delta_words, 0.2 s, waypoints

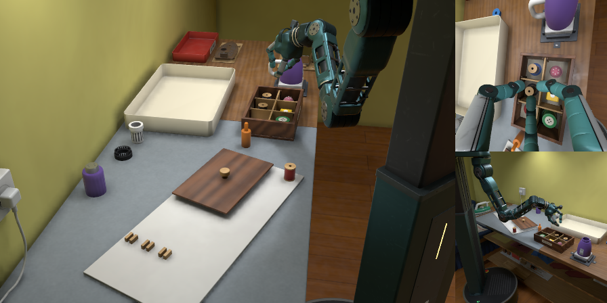R 161 641 1528, -23 87 44, 72 46 -52, 24, tips 0 -21 152, 17 10 151, -17 10 151. Base. Camera 1616, 0 53 85, 100 1 0

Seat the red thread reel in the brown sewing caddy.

R left 23 down 4 near 53 tipnear 1 ccw 6 tipright 2 open 5t500499501i502502501m497502501 B500500500
